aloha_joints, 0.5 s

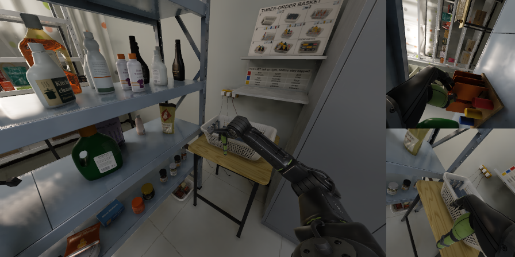R joints 37 61 -17 106 38 -87 42, 518 -450 882, 10 -10 -99, 89 -43 13, 96, tips 15 -10 124, 21 99 126, 4 103 125, -13 104 121, -28 103 103. L joints 59 23 -9 52 -28 -56 6, 701 538 896, 10 72 -69, -90 -23 -37, 12, tips 15 -33 125, 24 -60 125, 6 -60 125, -10 -40 66, -22 -39 59. Torso joints 292. Base. Head -29 29. Camera 102 -44 1288, 77 -42 -48, -48 -88 0
[1.029, 0.399, -0.153, 0.911, -0.480, -0.984, 0.109, 0.12, 0.015, -0.033, 0.125, 0.024, -0.060, 0.125, 0.006, -0.060, 0.125, -0.010, -0.040, 0.066, -0.022, -0.039, 0.059, 0.640, 1.067, -0.295, 1.850, 0.658, -1.522, 0.736, 1.00, 0.015, -0.010, 0.124, 0.021, 0.099, 0.126, 0.004, 0.103, 0.125, -0.013, 0.104, 0.121, -0.028, 0.103, 0.103, 0.292, 0.000, 0.000, 0.000, -0.499, 0.498]

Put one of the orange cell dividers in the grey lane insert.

[1.030, 0.397, -0.152, 0.874, -0.478, -0.966, 0.116, 0.13, 0.015, -0.033, 0.125, 0.024, -0.060, 0.126, 0.006, -0.060, 0.125, -0.010, -0.040, 0.065, -0.021, -0.039, 0.059, 0.640, 1.067, -0.295, 1.850, 0.659, -1.522, 0.736, 1.00, 0.015, -0.010, 0.124, 0.021, 0.104, 0.125, 0.004, 0.104, 0.126, -0.013, 0.104, 0.121, -0.028, 0.103, 0.103, 0.292, 0.000, 0.000, 0.000, -0.498, 0.498]
